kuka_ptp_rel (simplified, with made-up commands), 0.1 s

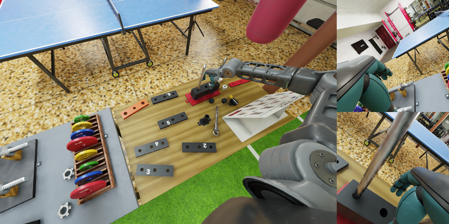R joints 93 99 -117 94 71 -33 26, 435 -647 132, -2 0 -100, 95 -33 -2, 73, tips 15 3 125, 24 91 126, 7 91 126, -10 40 66. L joints -9 76 18 137 45 -61 48, 499 341 366, 39 -1 -92, -92 0 -39, 96, tips 15 12 123, 21 -106 124, 4 -106 125, -13 -107 122. Torso joints 372. Base. Head -45 60. Camera 207 -47 759, 35 -35 -87, -71 -71 0

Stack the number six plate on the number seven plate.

R: PTP_REL {A1 0.62, A2 1.26, A3 3.09, A4 1.32, A5 0.97, A6 -3.64, A7 -1.39}
R: GRIP(77.7)
L: PTP_REL {A1 -0.03, A2 -0.03, A3 0.05, A4 0.00, A5 0.02, A6 -0.01, A7 -0.05}
